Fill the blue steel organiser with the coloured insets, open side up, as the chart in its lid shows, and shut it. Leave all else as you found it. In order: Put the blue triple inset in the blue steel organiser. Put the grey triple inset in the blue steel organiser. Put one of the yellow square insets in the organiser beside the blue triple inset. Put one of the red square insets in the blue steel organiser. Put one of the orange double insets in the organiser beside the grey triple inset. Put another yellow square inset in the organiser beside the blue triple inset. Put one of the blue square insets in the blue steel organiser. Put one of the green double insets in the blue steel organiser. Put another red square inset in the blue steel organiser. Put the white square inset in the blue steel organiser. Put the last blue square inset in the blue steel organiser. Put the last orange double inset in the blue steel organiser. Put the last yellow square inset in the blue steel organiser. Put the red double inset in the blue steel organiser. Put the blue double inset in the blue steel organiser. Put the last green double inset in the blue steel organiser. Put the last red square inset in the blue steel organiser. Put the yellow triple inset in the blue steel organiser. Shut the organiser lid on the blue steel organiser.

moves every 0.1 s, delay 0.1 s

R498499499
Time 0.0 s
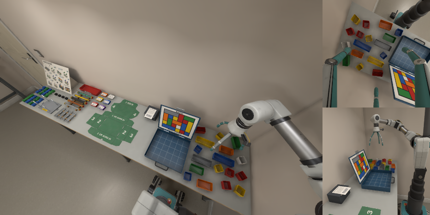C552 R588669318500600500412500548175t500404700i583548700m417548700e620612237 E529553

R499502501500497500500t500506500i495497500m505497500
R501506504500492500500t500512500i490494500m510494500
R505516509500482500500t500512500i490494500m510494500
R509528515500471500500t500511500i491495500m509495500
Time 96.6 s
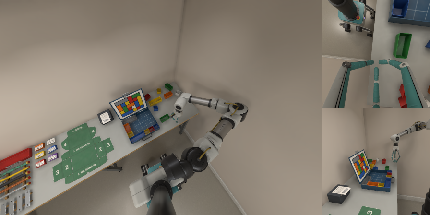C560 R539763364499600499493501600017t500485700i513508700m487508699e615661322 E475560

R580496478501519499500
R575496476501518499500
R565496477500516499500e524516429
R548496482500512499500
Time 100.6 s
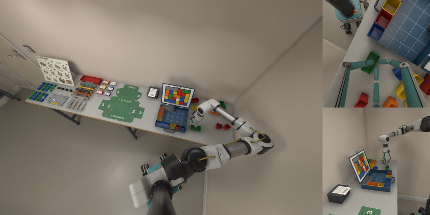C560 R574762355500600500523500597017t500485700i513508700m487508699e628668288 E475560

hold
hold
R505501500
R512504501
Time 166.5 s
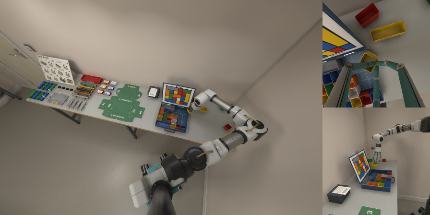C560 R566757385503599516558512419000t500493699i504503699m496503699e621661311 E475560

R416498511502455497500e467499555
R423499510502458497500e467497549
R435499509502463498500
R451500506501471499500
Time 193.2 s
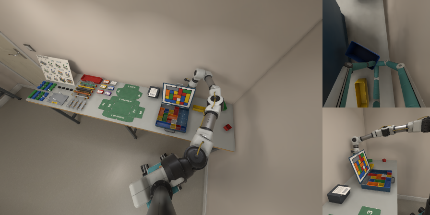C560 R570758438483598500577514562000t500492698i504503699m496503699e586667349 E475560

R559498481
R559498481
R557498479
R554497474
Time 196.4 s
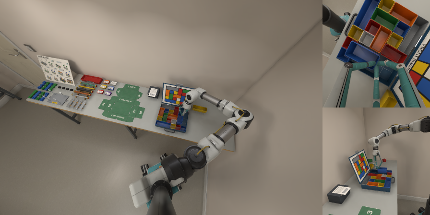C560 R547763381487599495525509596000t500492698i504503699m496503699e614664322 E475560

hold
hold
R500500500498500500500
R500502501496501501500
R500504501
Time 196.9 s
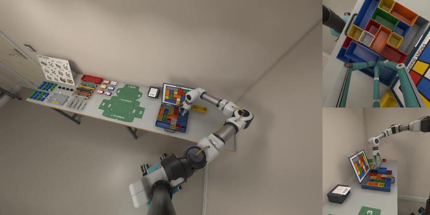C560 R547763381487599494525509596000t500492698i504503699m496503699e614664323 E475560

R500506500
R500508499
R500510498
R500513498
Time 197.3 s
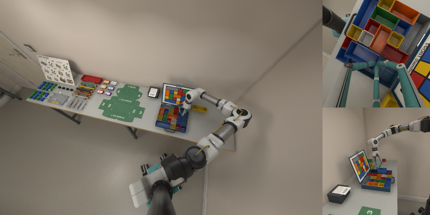C560 R547766381486599491526512596000t500492698i504503699m496503699e613664324 E475560

R499515498
R498518498
R497519498
R497519498
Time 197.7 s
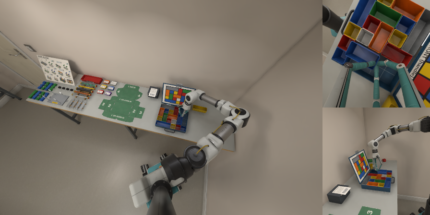C560 R547772381486599491526512596000t500492698i504503699m496503699e612666326 E475560

R496517497
R497513497
R497508497
R497504498
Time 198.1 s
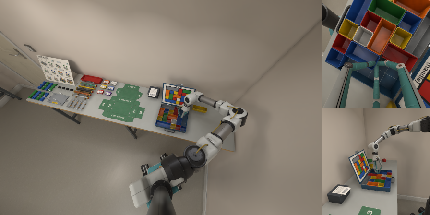C560 R546777381486599491526512596000t500492698i504503699m496503699e611667327 E475560

hold
Ri481489491
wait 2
Rt500508498i490494496m510494496
Rt500501500i500500501m500500501
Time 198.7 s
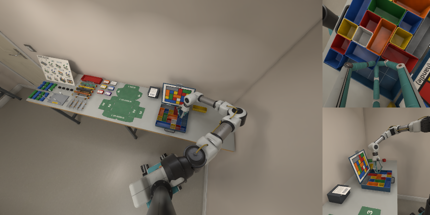C560 R546777381486599491526512596000t500492698i504503698m496503698e610667327 E475560

Rt500499500i501500500m499500500
Rt500499500i501501500m499501500
Rt500498499i502501499m499501499
Rt500498499m498501499
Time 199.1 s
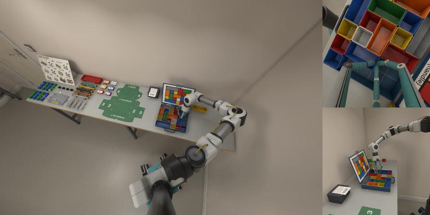C560 R546778381486599491526512596004t500489699i506504699m494505699e610667327 E475560

R500499498t500495500i505503500m493503500
Rt500496501i505503501
Rt500498501i505502501
hold
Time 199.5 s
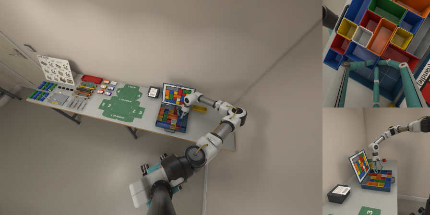C560 R546778381486599491526512596016t500485699i512507699m488508699e610667327 E475560

R499496499
R500491500
R500481500
R500468500
R507464499499506500500
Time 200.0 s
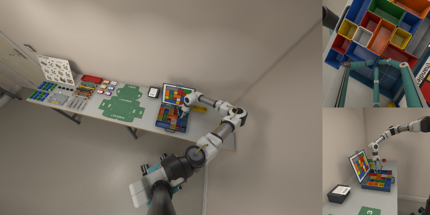C560 R546775381486599491526512596016t500485699i513507699m487508699e611666326 E475560

R521468499499516500500
R536479498498528501500
R546487498498540501500
R553493497497548502500e523495459
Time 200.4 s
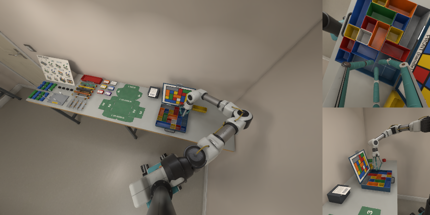C560 R553766381484598493544514589016t500485699i513507699m487508699e617663318 E475560

R558497497497553502500
R561498497497555502500
R562498497498556501500
R560498499498556501500
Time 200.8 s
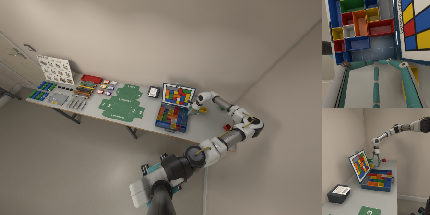C560 R571764381480598500585518550016t500485699i513507699m487508699e624660305 E475560

R557498503497555501500
R553498509497555502500
R548499517498555502500
R543499525499556502500
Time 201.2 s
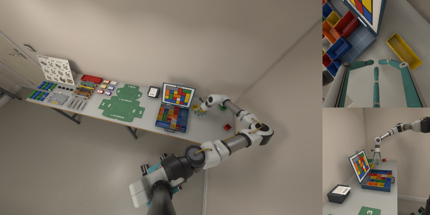C560 R589764384481598509598520492016t500485699i513507699m487508699e626657297 E475560

R537499533500556502500
R531498541501556502500
R526498547502556502500
R523498551502556502500
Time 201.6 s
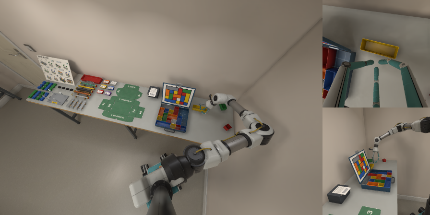C560 R602764396487597519574522437016t500485699i513507699m487508699e625658301 E475560

R522499552503556502500
R524499549503555502500
R527499543503556502500
R531498534503556501500
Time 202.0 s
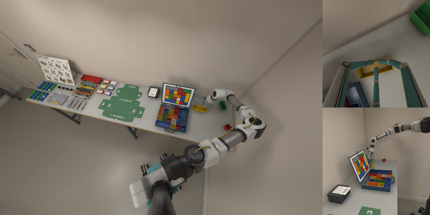C560 R610764412499597525524525406016t500485699i513507699m487508699e620661312 E475560

R536498524504556500500e485508526
R541498513504556499500
R546498503504556498500
R551498495504556498500
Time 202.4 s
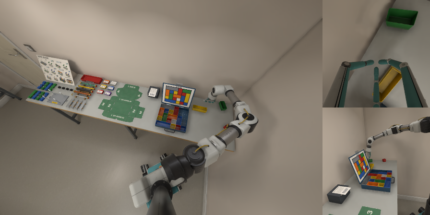C560 R623765420514596525465528411016t500485699i513507699m487508699e617664318 E475560

R554498490504556498500
R556497487504556498500
R556498486503555498500e483508524
R550499487503551498500e478505530
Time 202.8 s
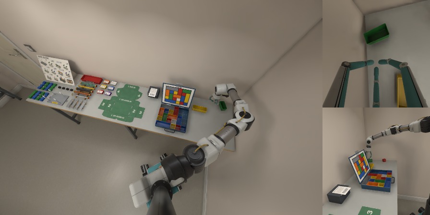C560 R642765417528595515421531448016t500485699i513507699m487508699e614666322 E475560

R540498491503544497500
R529498494503533497500
R519501494502520498500
R512505494501510499500
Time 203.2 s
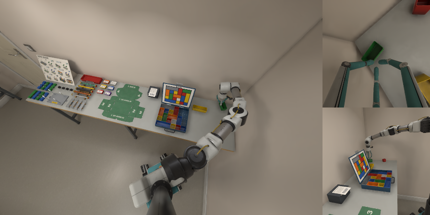C560 R655765414534594503407534490016t500485699i513507699m487508699e608666329 E475560

R508509494
R504511495500502500500
R501512496
R499510497
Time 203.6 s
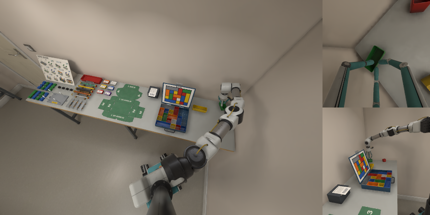C560 R658769413534594501406534496016t500485699i513507699m487508699e606669331 E475560

hold
hold
hold
hold
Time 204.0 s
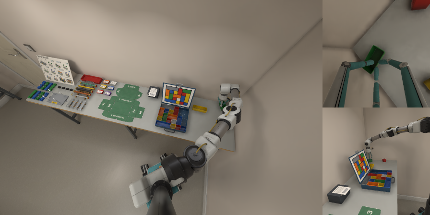C560 R659771413534594501406534496016t500485699i513507699m487508699e605670332 E475560

hold
hold
R497497496
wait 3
R496503497500499500500
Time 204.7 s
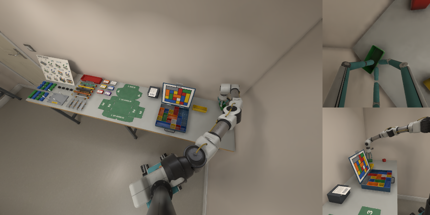C560 R658771413534594501406534496016t500485699i513507699m487508699e606670332 E475560

R495509497
R496514497
R497515497
R497511497
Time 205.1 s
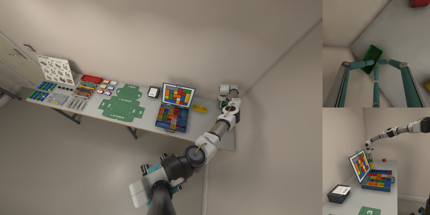C560 R658775413534594501406534495016t500485699i513507699m487508699e604672333 E475560

hold
hold
hold
hold
Rt500504500i496498500m503498500
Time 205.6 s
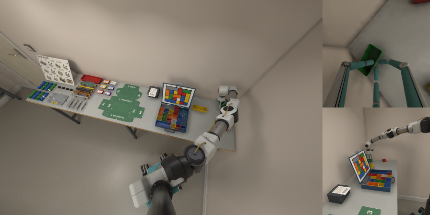C560 R658777413534594501406534495016t500485699i513507699m487508699e604673333 E475560

hold
Rt500504501i495498500m503498501
Rt500504500i496498500m503498500
Rt500505500i496497500m504498500
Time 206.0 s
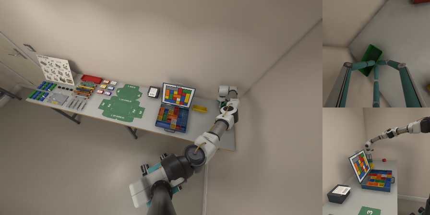C560 R658777413534594501406534495007t500490700i508505700m491505700e604673333 E475560

Rt500501500i496497500m504497500
Ri495496500m504497500
Rm505497500
Rt500506498i495496497m505497498
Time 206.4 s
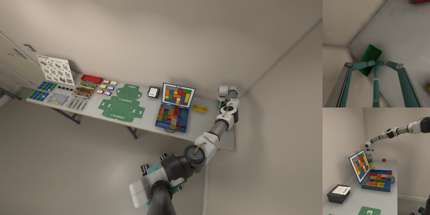C560 R658777413534594501406534495003t500489700i505504701m494504700e604673333 E475560

Rt500513495i487492493m512493494
Rt500519493i480488489m519489490
Rt500518493i479488489m520488489
R498493497m519488490
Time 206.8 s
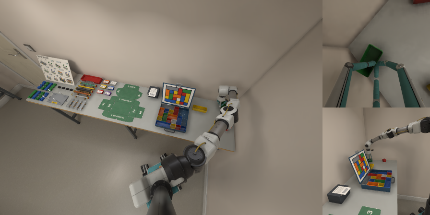C560 R658777413534594501406534495000t500492699i504503699m496503699e604673333 E475560

R498486497
R498473497
R498457496
R491449491500496501500
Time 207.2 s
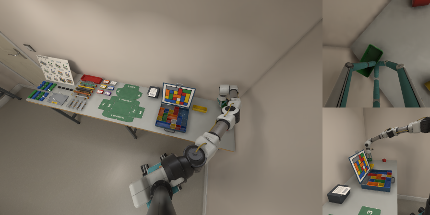C560 R657771413534594501406534495000t500493699i504503699m496503699e606669331 E475560

R479451482499489502500
R464462471498479503500
R449476461497468505500
R439487454496460507500
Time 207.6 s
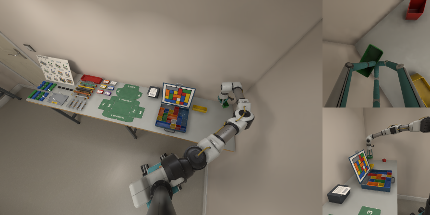C560 R648759407531595506408531477000t500493699i504503699m496503699e618662316 E475560

R432493451495456508500
R429496449494456507500
R428498449493455506500e515499457
R427498452492455506500e510501466
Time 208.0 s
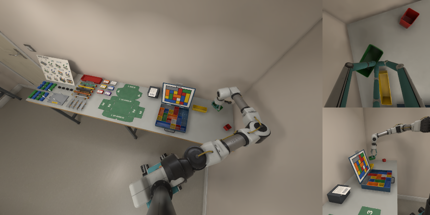C560 R626757393520597513428523435000t500493699i504503699m496503699e626661298 E475560

R425499456491454505500e506502479
R422499465491459505500e502501494
R418499477493469504500e497500511
R416499491495480502500e491502528
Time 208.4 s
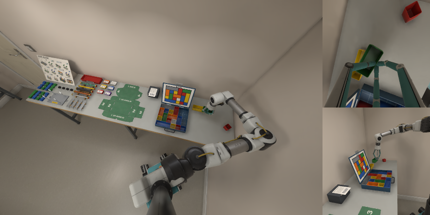C560 R602758381510599511463514408000t500493699i504503699m496503699e628661294 E475560

R415499503497488501500e486501543
R416499513
R417499518499496501500
R422499518499497501500
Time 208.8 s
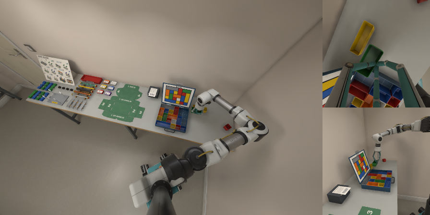C560 R575758384508599510473511404000t500493699i504503699m496503699e622662309 E475560

R432499516499497501500
R447500512
R463502508
R477504505
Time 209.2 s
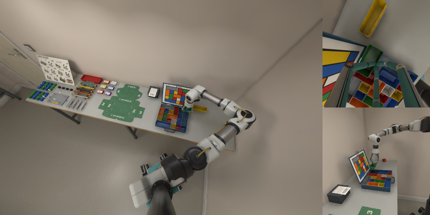C560 R557758388507599509476510404000t500493699i504503699m496503699e614662323 E475560

R488507503
R494507502
R498505501
hold
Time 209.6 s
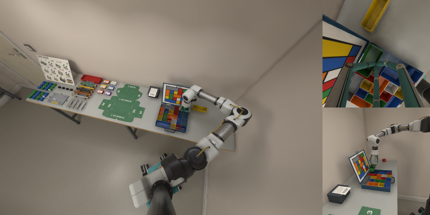C560 R554761390507599509476510403000t500493699i504503699m496503699e612662326 E475560

hold
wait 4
R501499499
hold
hold
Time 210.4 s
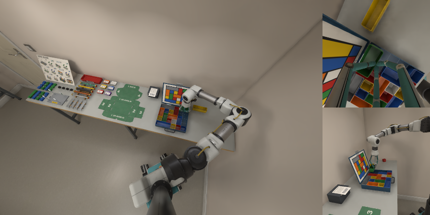C560 R554761390507599509476510403000t500493699i504503699m496503699e612663326 E475560

hold
hold
R499502499501499499500
R499506500
R499508500501499499500
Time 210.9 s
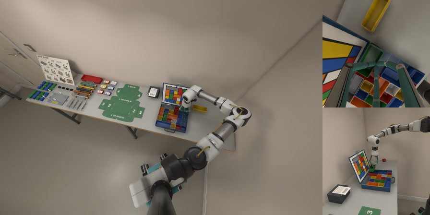C560 R554762390507599509477511403000t500493699i504503699m496503699e612663326 E475560

R499508500
R499507499
R499505499
R499504499
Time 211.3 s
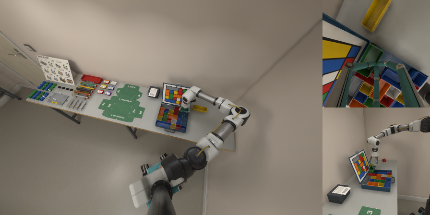C560 R554765391508599510477511403000t500493699i504503699m496503699e611663327 E475560

R499503499
R499503499
R499504498
R500506498501500501500
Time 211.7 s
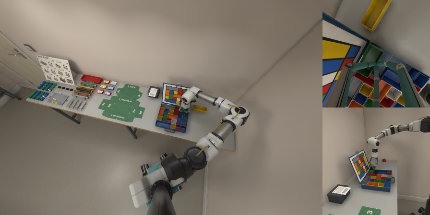C560 R554766391508599510477511403000t500493699i504503699m496503699e611663327 E475560

R500509498501500502500
hold
hold
R500500499
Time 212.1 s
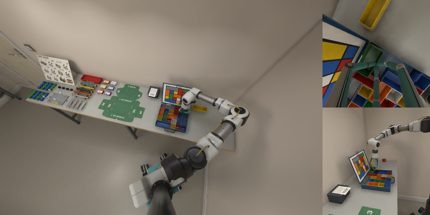C560 R554769391506599510477511403000t500493699i504503699m496503699e611664327 E475560

hold
hold
R500506499501500501500
R501514499501500502500
R502518500
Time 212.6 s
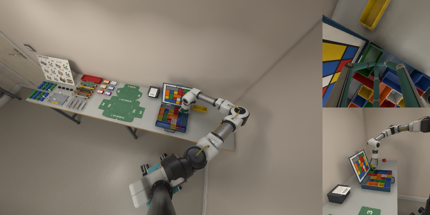C560 R554770391505599511477512403000t500493699i504503699m496503699e611664327 E475560

R502517501500500502500
R501511501
R500507500
hold
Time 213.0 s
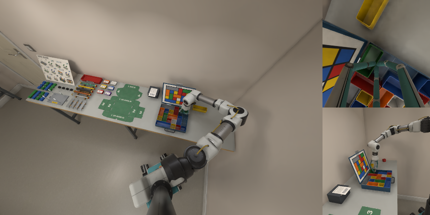C560 R555776391503599511476511403000t500493699i504504699m496503699e610665327 E475560

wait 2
Rt500512496i485490493m514491493
Rt500504499i495497498m505497498
Rt500499500i501500500m499500500
Rt500499500i501500500m499500500
Rt500498500i501500500m499500500
Rt500498500i502501500m498500500
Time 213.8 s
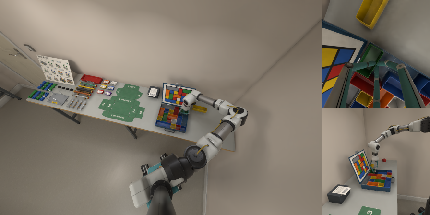C560 R555776392503599511476511403003t500491699i505505700m494505700e610666328 E475560

Rt500494500i506503500m494503500
Ri509503499m492503499
Rt500497500i506502500m493502500
Rm498501500
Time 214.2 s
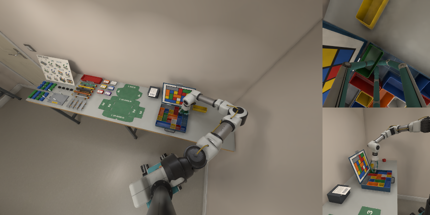C560 R555777392503599511476511403016t500485699i512508699m488508699e610666328 E475560

R499498498
R499494497i499499500m501500500
R499487497
R499474497
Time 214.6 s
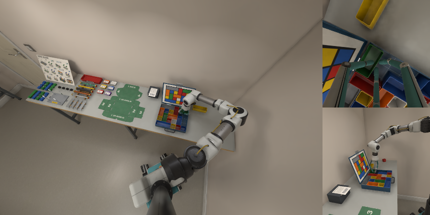C560 R555776391503599511476511403018t500485699i513508700m487508699e610665327 E475560

R503464496
R522466488500505500500
R545476479501511500500
R564486472501516500500
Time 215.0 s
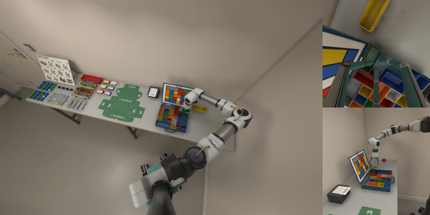C560 R558767390503599511474511404017t500485699i513507700m487508699e614664323 E475560

R574493467501518499500e531494440
R577497466500518499500
R578498466500519500500
R579498465500519500500
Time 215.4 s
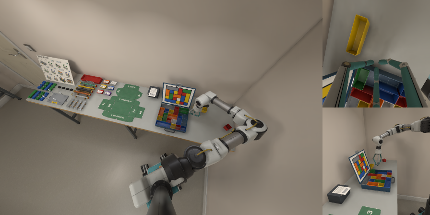C560 R584764379506599511454512412017t500485699i513507700m487508699e626660301 E475560

R579498465501519500500
R579498465501519499500e514501443
R579499465501519499500e510504446
R579499466500519499500e507505451
